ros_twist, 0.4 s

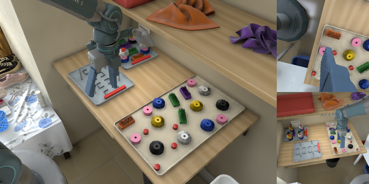R 443 117 265, -1 0 -100, 100 -1 -1, 77. Base. Camera 155 -412 816, 43 57 -70, 79 -61 -1

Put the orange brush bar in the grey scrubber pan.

twist: {linear: {x: 0.000, y: 0.001, z: -0.095}, angular: {x: 0.00, y: 0.00, z: 0.00}}
gripper: {position: 0.077}
cmd_vel: {linear: {x: 0.000, y: 0.000}, angular: {z: 0.000}}
